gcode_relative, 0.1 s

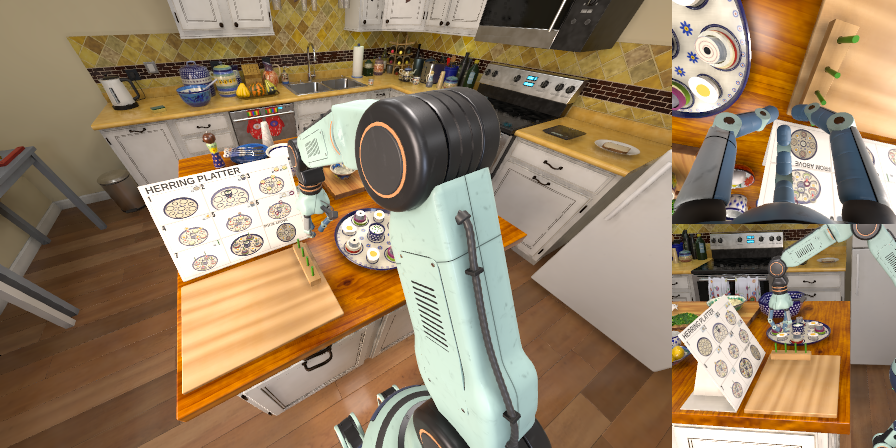R 508 1 122, -1 -1 -100, 28 96 -1, 19, tips 0 -16 146, 16 9 146, -15 8 146. Base. Camera 45 172 616, 64 -33 -70, -47 -89 0

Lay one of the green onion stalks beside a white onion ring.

G91 G1 X4.5 Y14.1 Z-1.8 A0.0 B0.0 C0.0 S18.2
